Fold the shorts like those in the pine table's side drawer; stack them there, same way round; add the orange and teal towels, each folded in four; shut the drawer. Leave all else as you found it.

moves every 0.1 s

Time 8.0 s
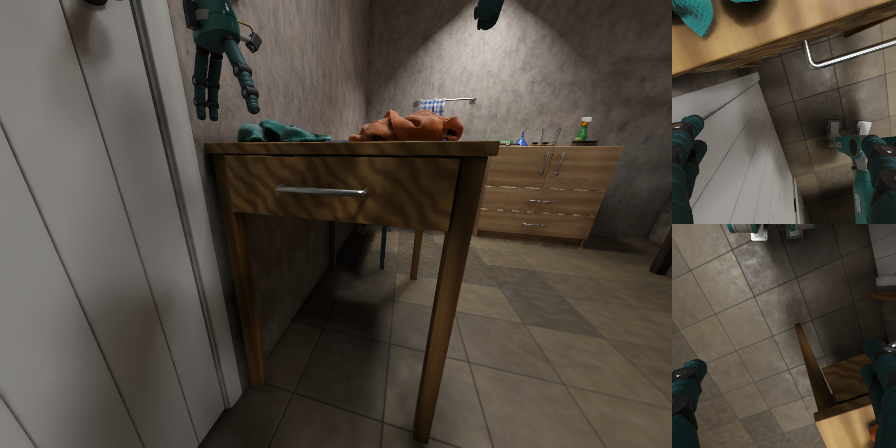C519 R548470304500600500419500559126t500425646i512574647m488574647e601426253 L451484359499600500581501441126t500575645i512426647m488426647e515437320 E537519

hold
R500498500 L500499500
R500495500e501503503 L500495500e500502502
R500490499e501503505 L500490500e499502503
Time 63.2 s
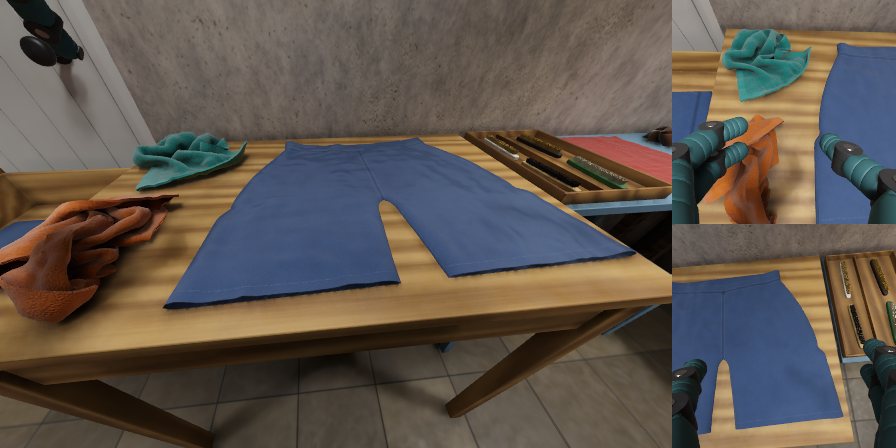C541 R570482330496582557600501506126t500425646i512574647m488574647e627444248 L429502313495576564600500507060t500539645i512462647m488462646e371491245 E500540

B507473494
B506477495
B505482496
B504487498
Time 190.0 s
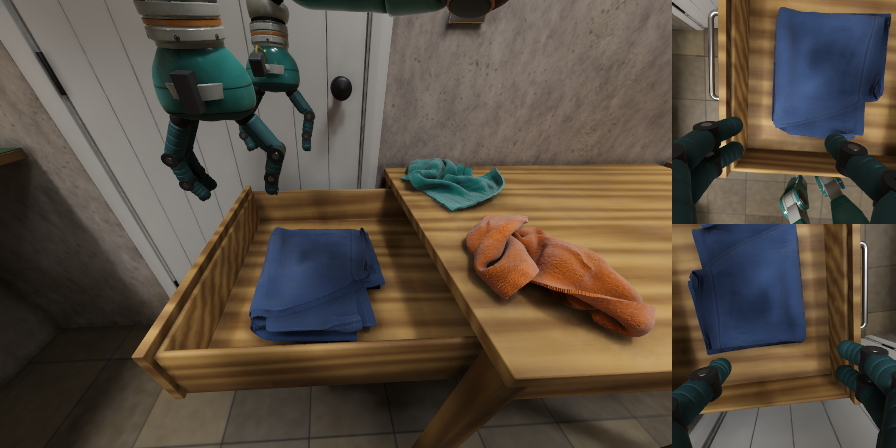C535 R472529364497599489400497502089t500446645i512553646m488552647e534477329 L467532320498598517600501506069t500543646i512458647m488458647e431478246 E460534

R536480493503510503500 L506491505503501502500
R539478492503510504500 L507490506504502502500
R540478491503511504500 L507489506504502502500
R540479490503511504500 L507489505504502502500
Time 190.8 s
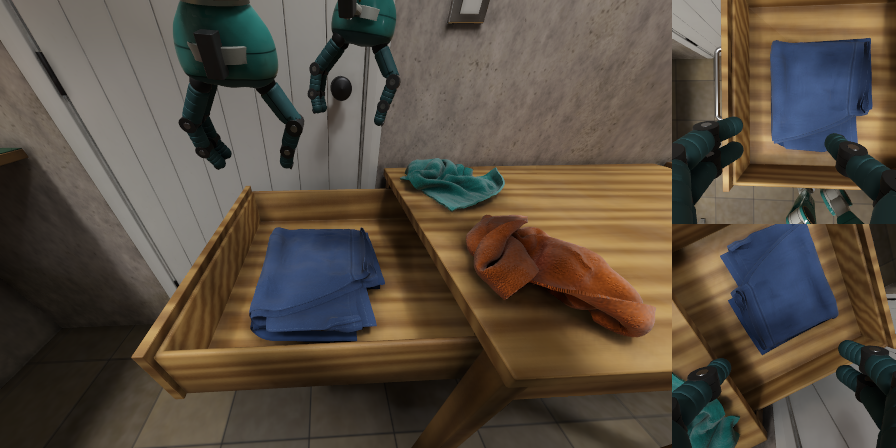C535 R506514355484599498407486535090t500446645i512553646m488553647e581472330 L473524325493596527600507501069t500543646i512458647m488458647e434473248 E460534

R540494479493513503500 L506490505504502501500
R539495478493512503500 L506489506504502502500
R539494478493512503500 L506488506504502502500
R540495478493513503500 L507490505504502502500
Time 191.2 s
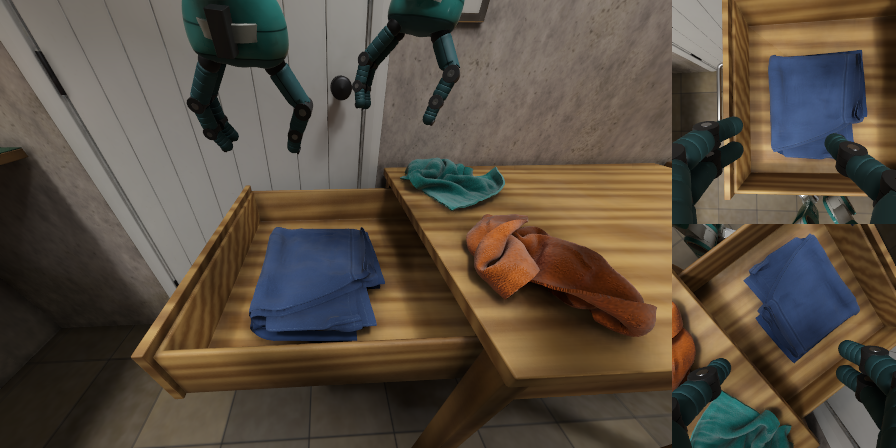C535 R521511347480598493415486551090t500446645i512553646m488553647e601464321 L475520328492594532600509499069t500543646i512458647m488458647e435471249 E460534

R539496478493513503500 L507491505504502502500
R538496478493512503500 L506491505503502502500
R538495477493512503500e514425452 L506491506503502502500
R538494478493513503500e504431451 L506490506504502502500
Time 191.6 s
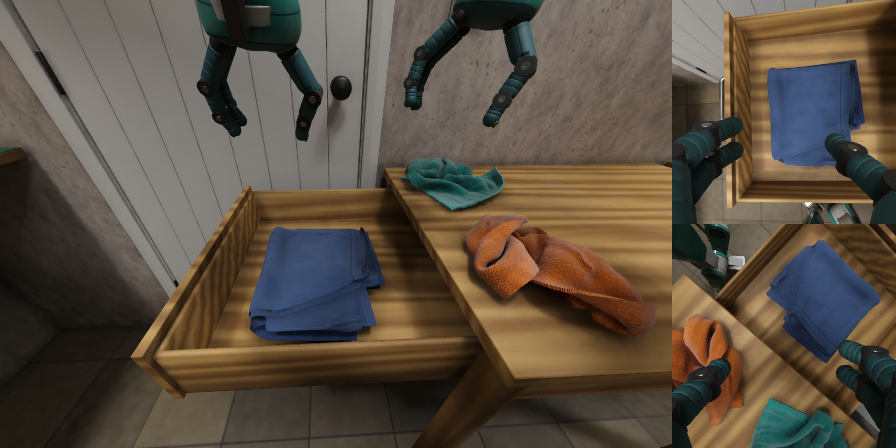C535 R540509336472595487429489569090t500446645i512553646m488553647e613437303 L478515330490592538599512496069t500543646i512458647m488458647e437469250 E460534

R540494479493514504500 L506490505504502501500
R541496478493513503500e504464456 L506490505504502501500
R540494478494513503500e513482458 L506489506504502502500
R539495479494513503500e518495461 L507490506503502502500
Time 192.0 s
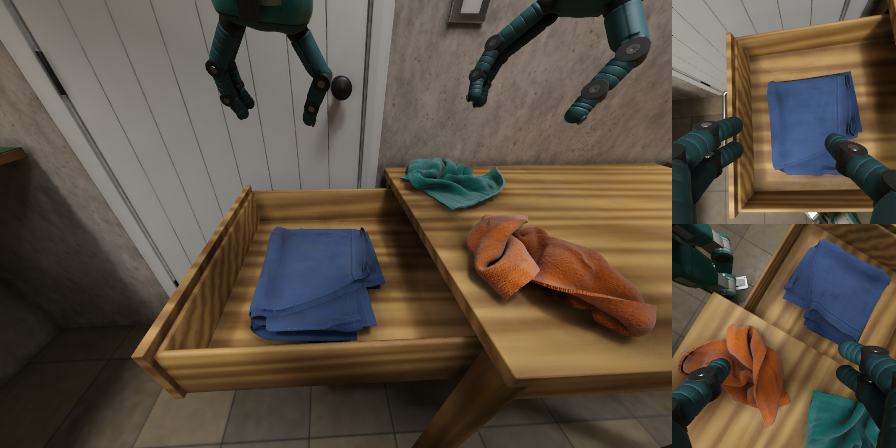C535 R557507327465592485445492583090t500446645i512553646m488553647e616420284 L480511333489589544599515494069t500543646i512458647m488458647e439466250 E460534

R532497482494510503500e516501469 L506493504503501502500
R523498487495507502500e511503478 L504495503
R512499493e506502489 L501497502501501500500
hold
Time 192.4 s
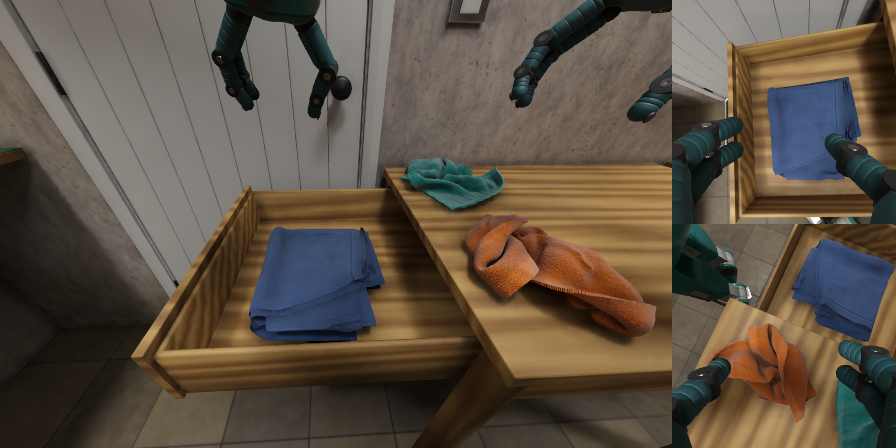C535 R565506322461590484453495588090t500446645i512553646m488553647e622421273 L482509334489588546598516493069t500543646i512458647m488458647e440465251 E460534

hold
hold
B499499499
R500500500500501500500 B494496495
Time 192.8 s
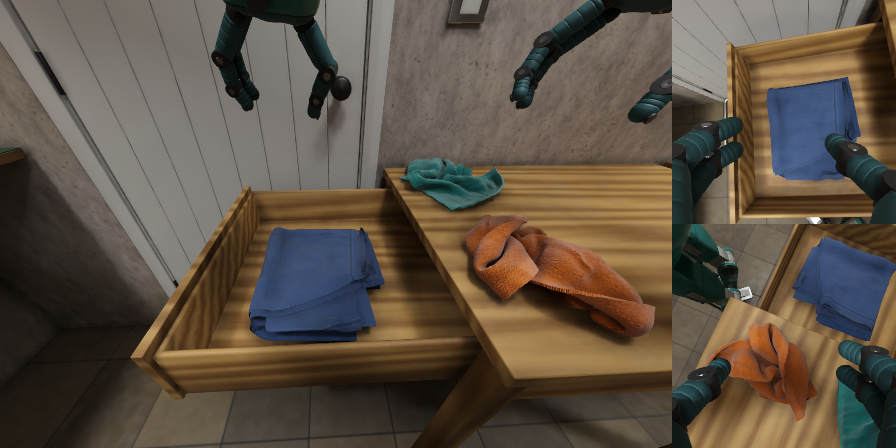C535 R565507322461591483452496588090t500446645i512553646m488553647e622421274 L482509334489588546598516493069t500543646i512458647m488458647e440465251 E460534

L501500500 B485490487
B474483477
B464476468
B457472462
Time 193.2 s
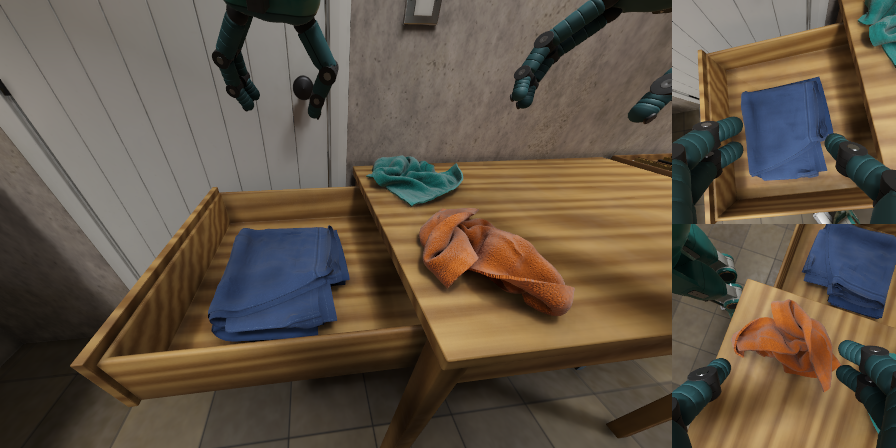C535 R565507322461591484453496588090t500446645i512553646m488553647e618421275 L482509334489588546598516493069t500543646i512458647m488458647e437465250 E460534

B453469458
B452469457
B454470459
B458473463
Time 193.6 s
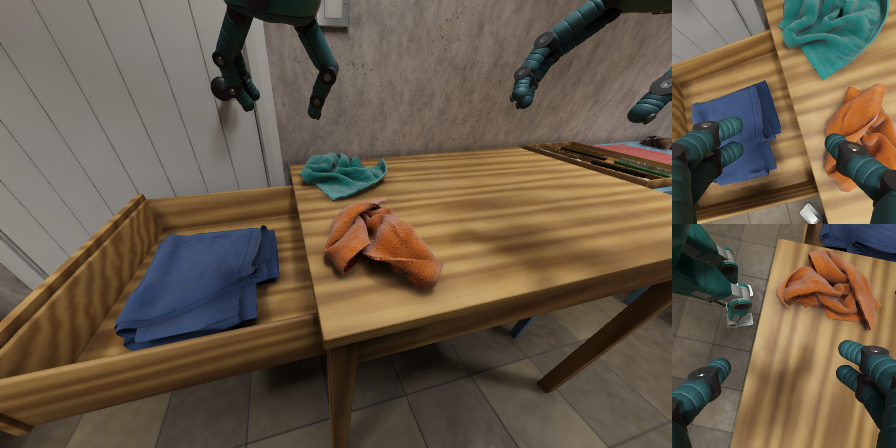C535 R565507322461591484453496588090t500446645i512553646m488553647e618421275 L482509334489588546598516493069t500543646i512458647m488458647e436465250 E460534

B465477469
B475483477
B486491487
B495497495
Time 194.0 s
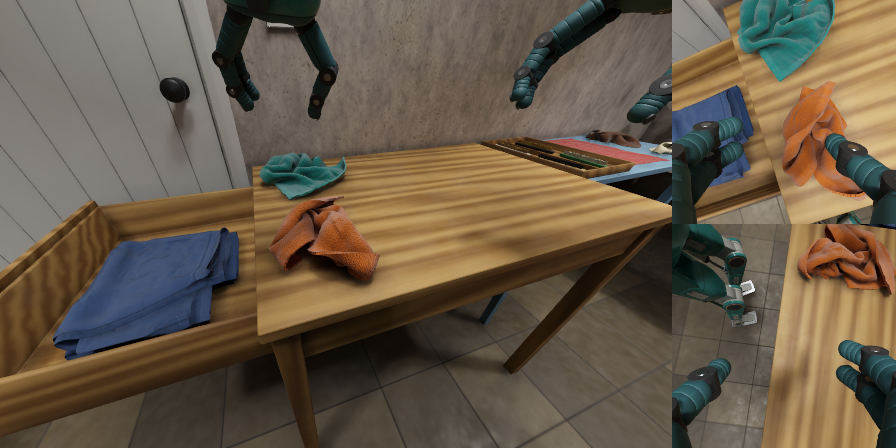C535 R565507322461590484453495588090t500446645i512553646m488553647e621421274 L482509334488588546598517493069t500543646i512458647m488458647e439465251 E460534

B501497498
B502493497
B502488494
B502483491
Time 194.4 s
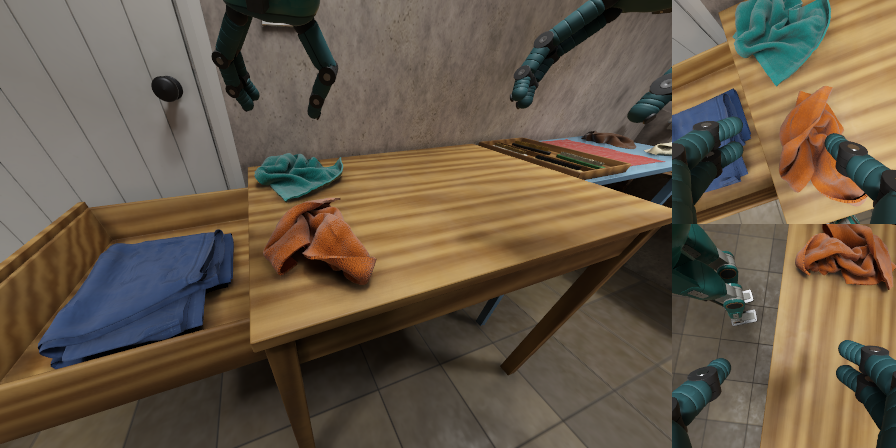C535 R565507322461591484453496588090t500446645i512553646m488553647e621421273 L482509334489588546598516493069t500543646i512458647m488458647e439465250 E460534

B503478489
B504475488
B504472486
B504469484
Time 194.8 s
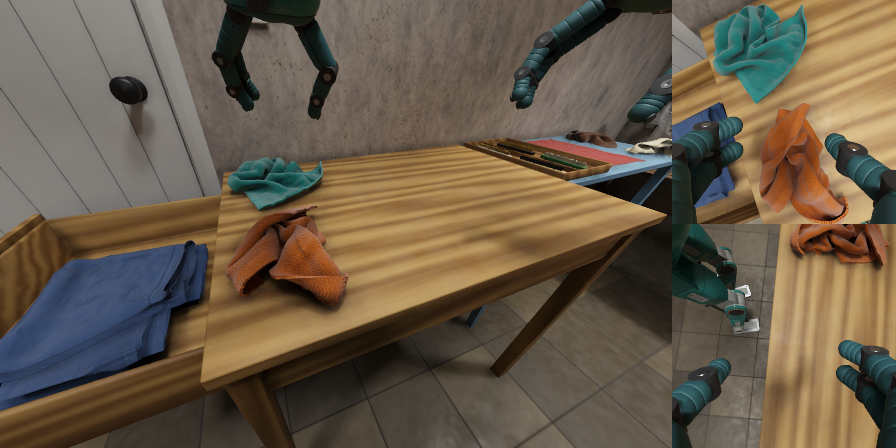C535 R565507322461591484453496588090t500446645i512553646m488553647e620421273 L482509334489588546598516493069t500543646i512458647m488458647e439465249 E460534

B504466483
B505464482
B506463481
B506463480
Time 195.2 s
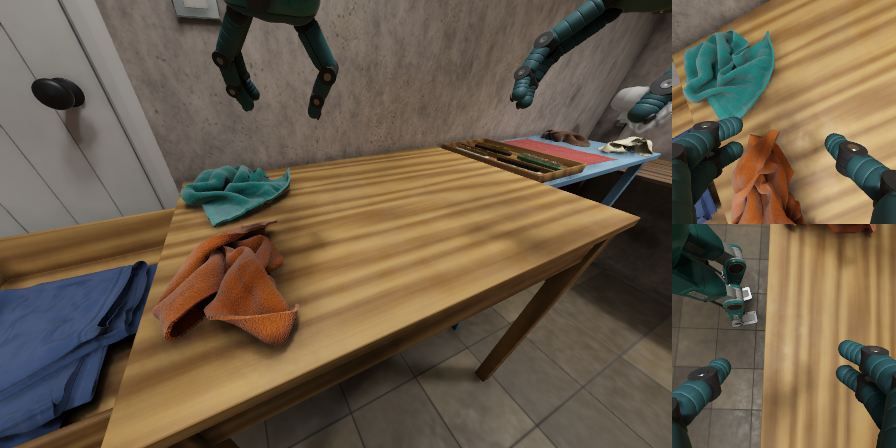C535 R565507322461591484453496588090t500446645i512553646m488553647e620421272 L482509334489588546598516493069t500543646i512458647m488458647e439465249 E460534

B505462480
B505462481
B505463481
B505464482
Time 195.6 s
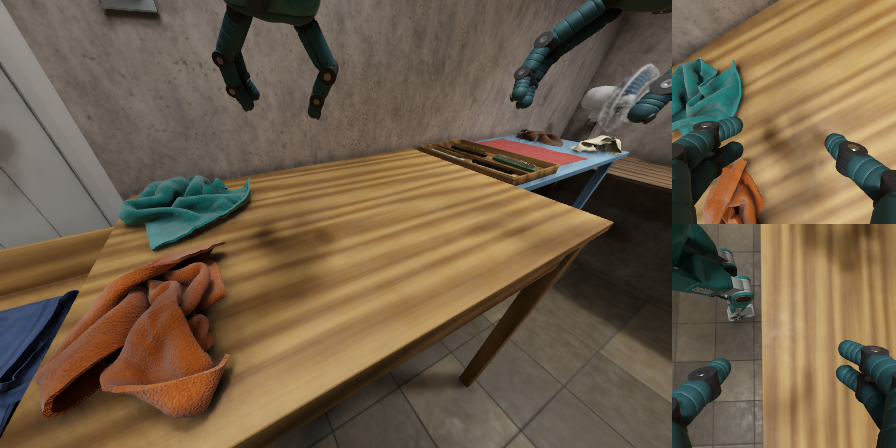C535 R565507322461591484453496588090t500446645i512553646m488553647e620421272 L482509334489588546598516493069t500543646i512458647m488458647e438465249 E460534

B505466483
B505468484
B504471485
B504475487
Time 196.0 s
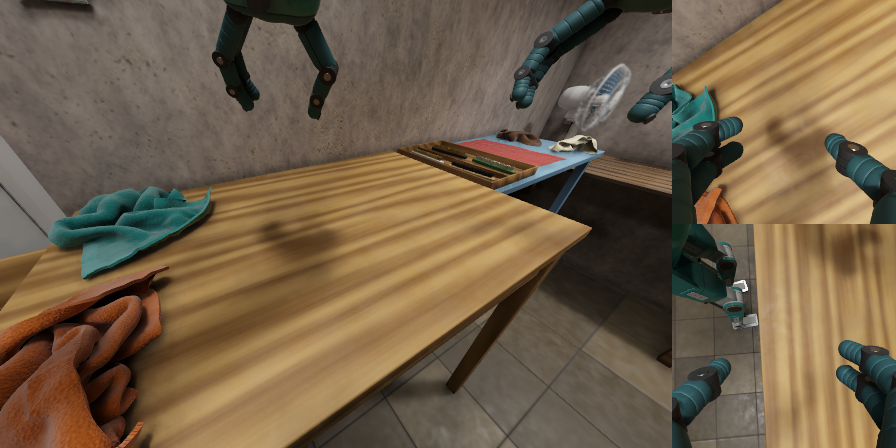C535 R565507322461591484453496588090t500446645i512553646m488553647e620421272 L482509334489588546598516493069t500543646i512458647m488458647e439465249 E460534

B503479489
B503482491
B502486493
B502491495
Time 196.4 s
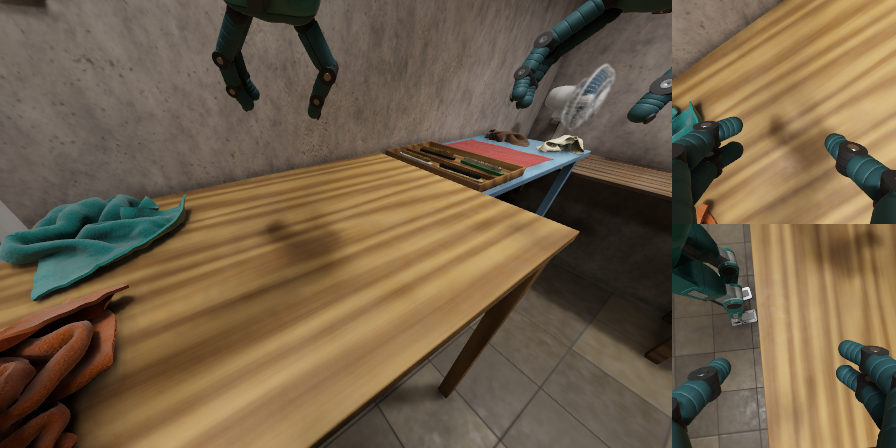C535 R565507322461591484453496588090t500446645i512553646m488553647e621421273 L482509334489588546598516493069t500543646i512458647m488458647e440465250 E460534

B501496497
hold
hold
hold
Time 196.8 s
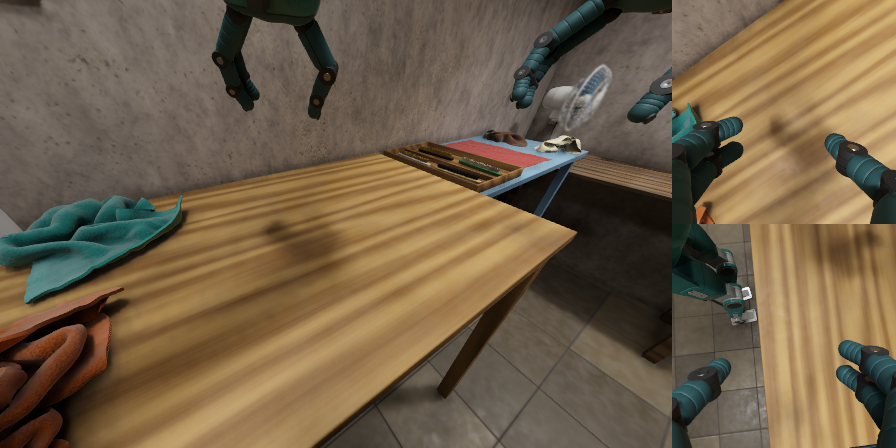C535 R565507322461591484453496588090t500446645i512553646m488553647e622421273 L482509334489588546598516493069t500543646i512458647m488458647e440465251 E460534

hold
hold
hold
hold
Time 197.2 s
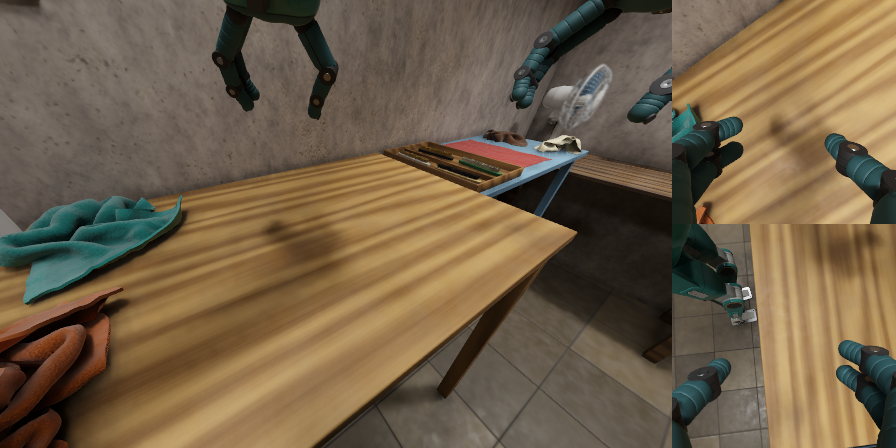C535 R565507322461591484453496588090t500446645i512553646m488553647e622421273 L482509334489588546598516493069t500543646i512458647m488458647e440465251 E460534

E510502
E533507
E566514
E599521
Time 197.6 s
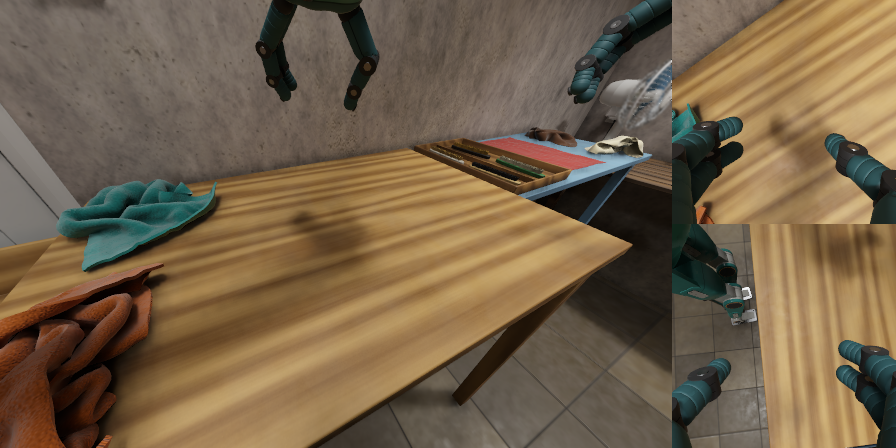C537 R580506311459591490468496595090t500446645i512553646m488553647e627420253 L499508336497588547596516477069t500543646i512458647m488458647e444464261 E469536

E624526
E636528
E633527
E614524
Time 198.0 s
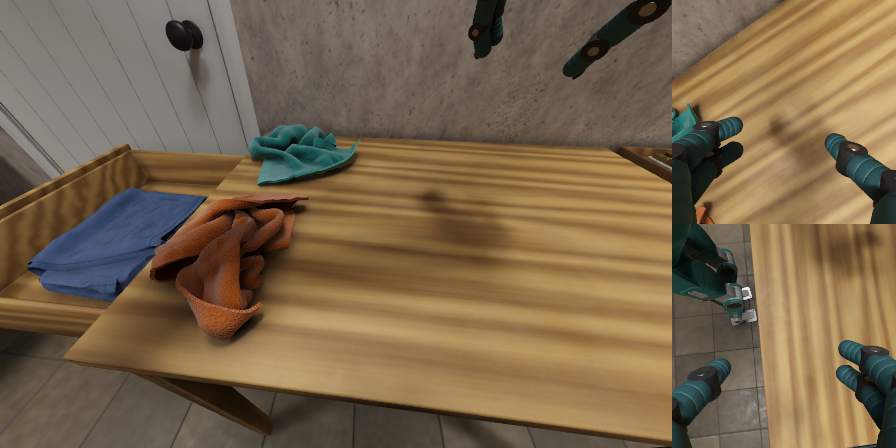C544 R611504257460591514524496597090t500446645i512553646m488553647e620418182 L557506321522588541569516429069t500543646i512458647m488458647e470462287 E501543

E583518
hold
hold
hold
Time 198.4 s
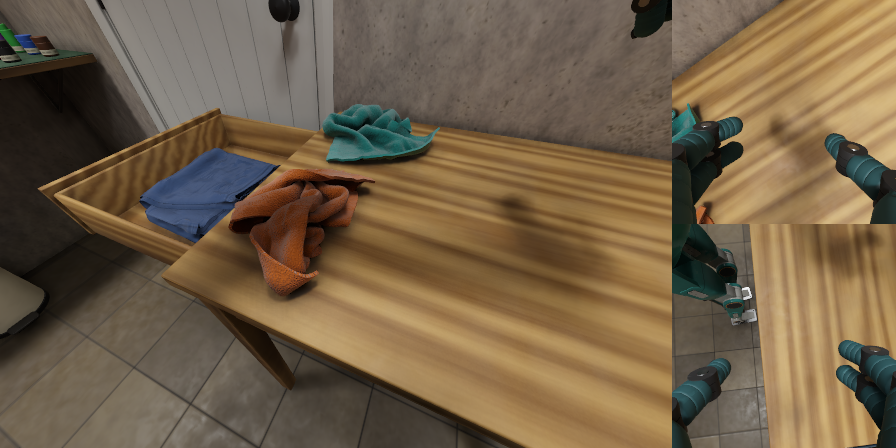C546 R614503232464591522544496589090t500446645i512553646m488553647e607417158 L575505307531588536552516416069t500543646i512458647m488458647e483461292 E514546

hold
hold
hold
hold
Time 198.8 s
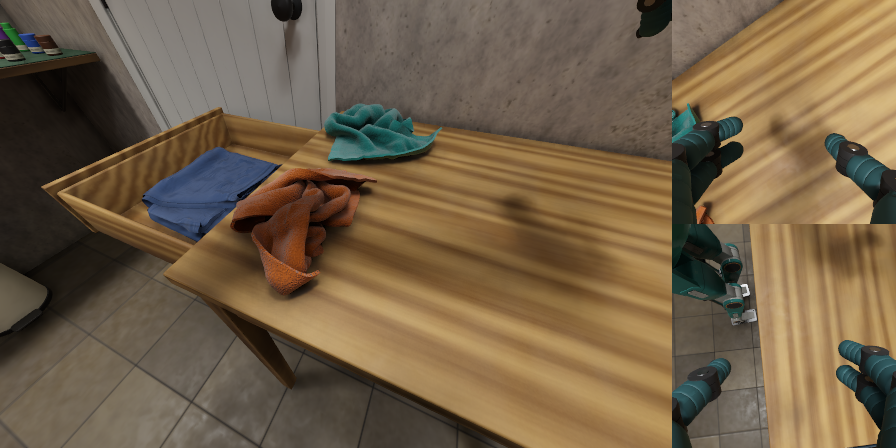C546 R614503232464591522545496589090t500446645i512553646m488553647e606417157 L575505307531588536551516416069t500543646i512458647m488458647e483461293 E514546

B499501498
B496506492
B492513482
B487521471
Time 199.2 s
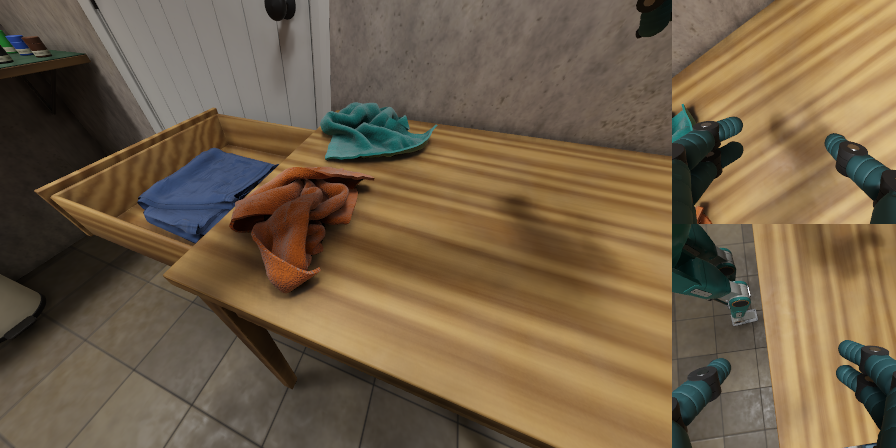C547 R614503232464591522545496589090t500446645i512553646m488553647e608417159 L575505307531588535551516416069t500543646i512458647m488458647e483461293 E514546

B483527463
B481531457
B480533454
B479534453
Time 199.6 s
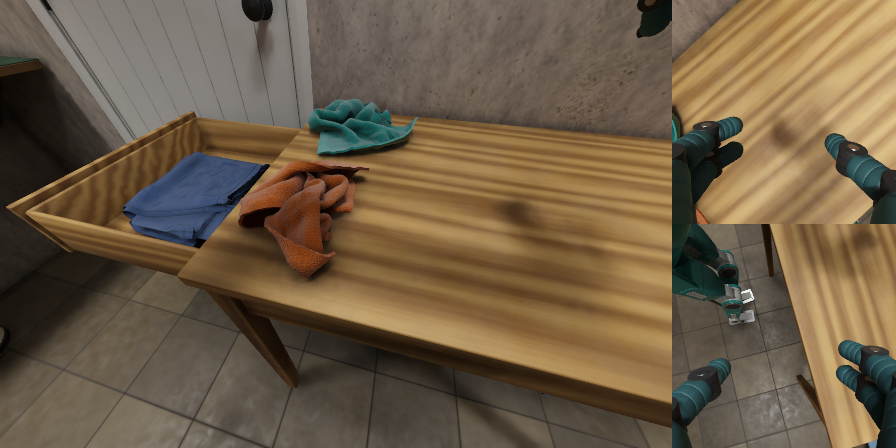C546 R614503232464591523545496589090t500446645i512553646m488553647e609417160 L575505307531588536551516416069t500543646i512458647m488458647e484461293 E514546

B480532456
B483528461
B487522469
B491515479
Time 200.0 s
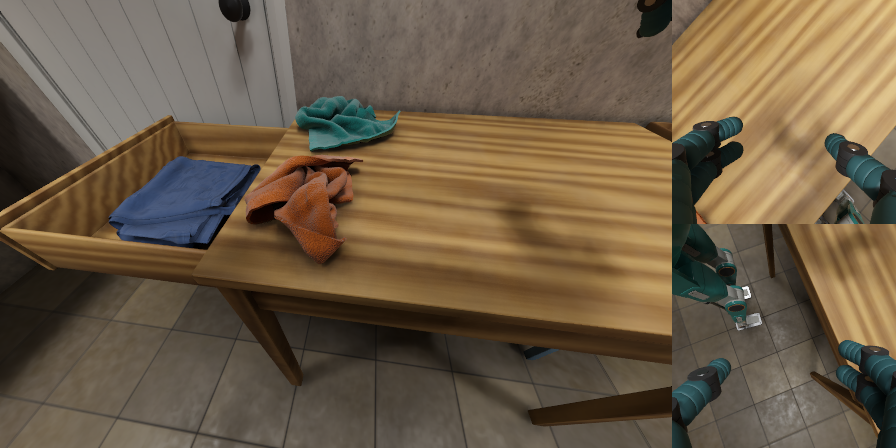C546 R614502232464591523545495589090t500446645i512553646m488553647e608417159 L575505307531588536551516416069t500543646i512458647m488458647e484461293 E514546

B496507490
hold
hold
hold
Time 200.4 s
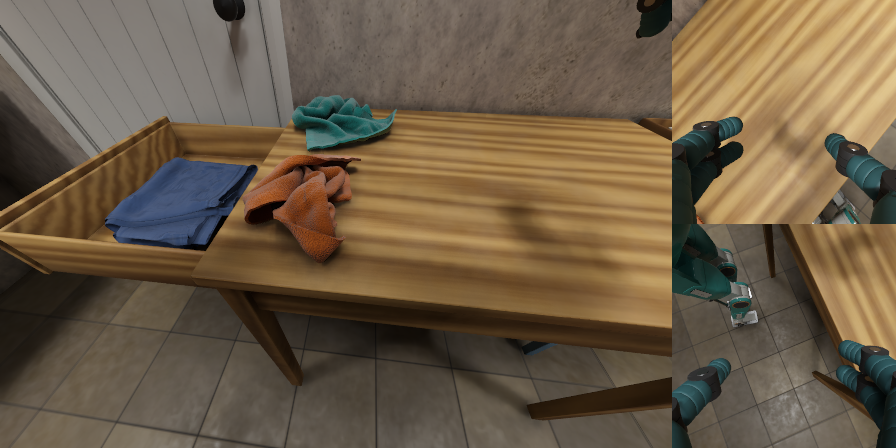C546 R614503232464591522545496589090t500446645i512553646m488553647e606417157 L575505307531588535551516416069t500543646i512458647m488458647e483461292 E514546

hold
hold
hold
hold
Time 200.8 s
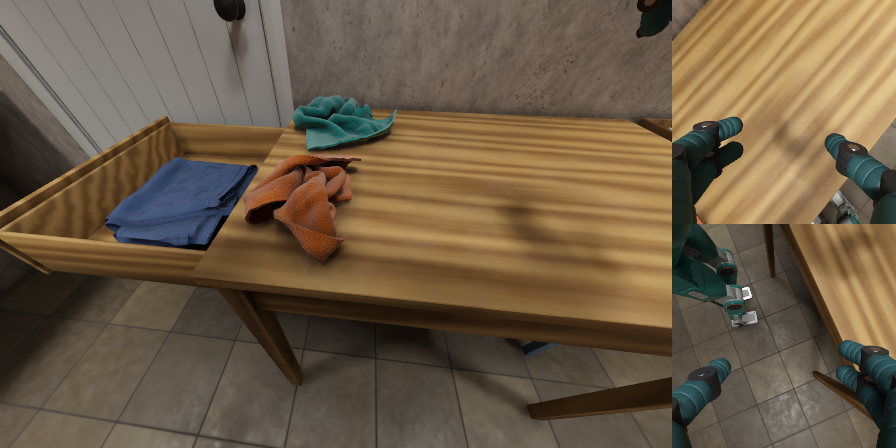C546 R614503232464591522545496589090t500446645i512553646m488553647e606417157 L575505307531588536551516416069t500543646i512458647m488458647e483461293 E514546

E498497
E488487
E477477
E475475
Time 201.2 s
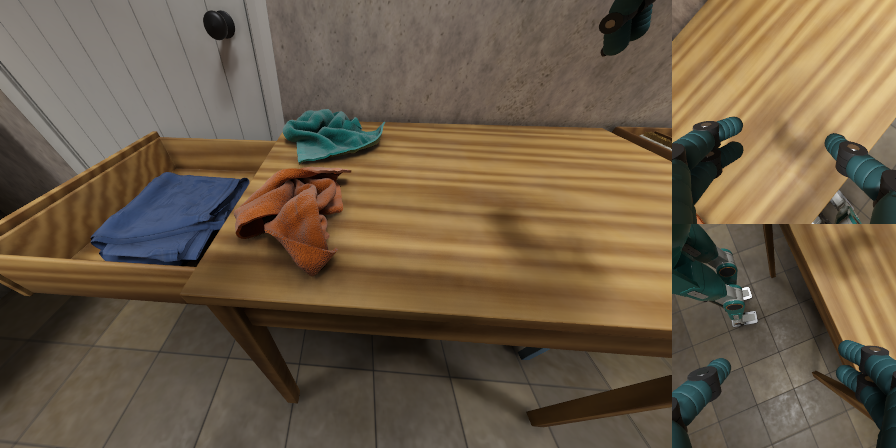C543 R614504238463591520540496592090t500446645i512553646m488553647e611418163 L571506310529588537556516419069t500543646i512458647m488458647e480462291 E511543

hold
hold
hold
hold
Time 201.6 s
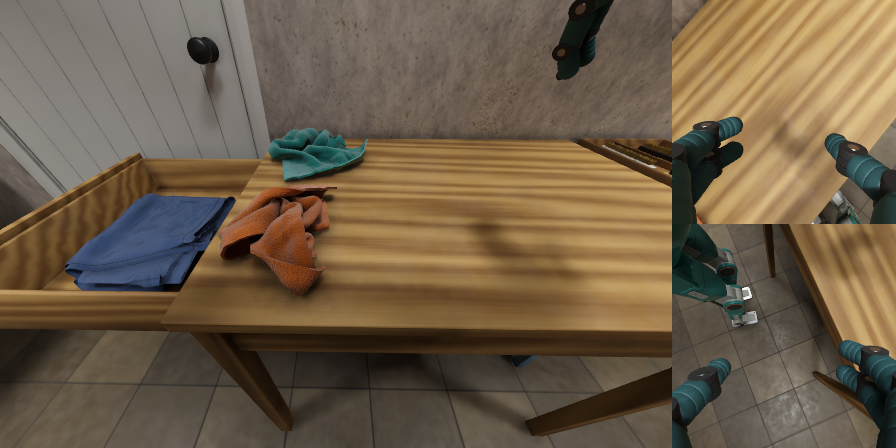C541 R613505242462591519536496593090t500446645i512553646m488553647e613419168 L567507313527588538559516421069t500543646i512458647m488458647e477463290 E509540

hold
hold
hold
R493503505499502500500t500511500i500491500m500492500e504504501 L495502503500502501500t500492500i500508500m500508500
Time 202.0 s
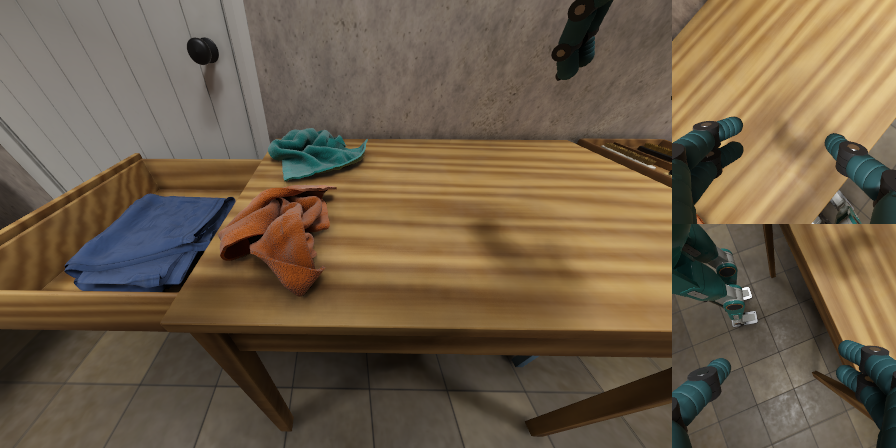C541 R613505243462591519536496593089t500446645i512553646m488552647e613419168 L567507313527588538559516421068t500543646i512458647m488458647e477463290 E509540

R484507511499503500500t500515500i500488500m500488500e508508503 L489505507499505503500t500488500i500512500m500512500
R475512519498505500500t500512500i500488500m500488500e512508511 L482508513499508505500t500488500i500512500m500512500
R469515524497507500500i500488500m500488500 L477510516499510507500t500488500i500513500m500512500
R465517526497508500500i500488500m500488500 L475511517499511508500t500498499i500502499m500501500
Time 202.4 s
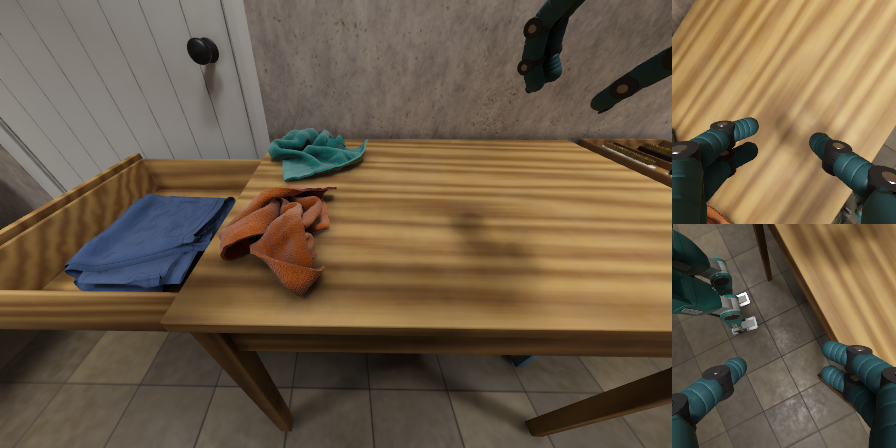C541 R602510251464591518543499590061t500460645i512538647m488538647e618422172 L559511318525591534547519414039t500529646i512472647m488472647e471464292 E509540

R465517525498508500500t500503500i500488500m500488500 L474511516498511507500t500491498i500507499m500507499
R466516525498508500500t500511500i500488500m500488500 L475510516498511507500t500496500i500504500m500504500
R466516525497508500500t500512500i500488500m500488500 L475511516499511507500t500496500i500505500m500505500
R466517526497508500500t500512500i500488500m500488500 L475511517499511508500t500498500i500502500m500502500
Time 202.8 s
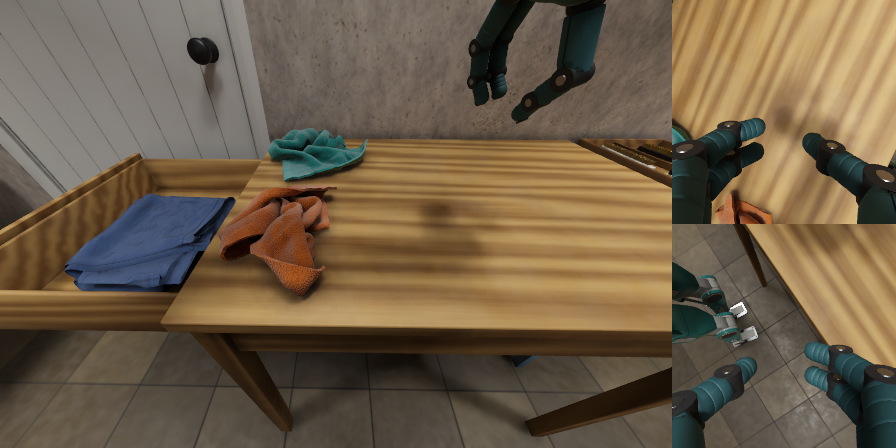C541 R587517262466592518553503585036t500470646i512523647m488523647e627429185 L548516325520594529530522407031t500524645i512477647m488476646e464466295 E509540

R466517526497508500500t500512500i500495500m500495500 L475511517499511508500t500488496i500509497m500509497
R466516526498508500500t500508500 L475511517499511507500t500499500i500501500m500502500
R466516526498509500500t500507498i500494498m500493498 L475511516498511507500t500496499i500504499m500504499
R465516526498509500500t500503500i500497500m500497500 L475510517498511507500t500505502i500497501m500497501
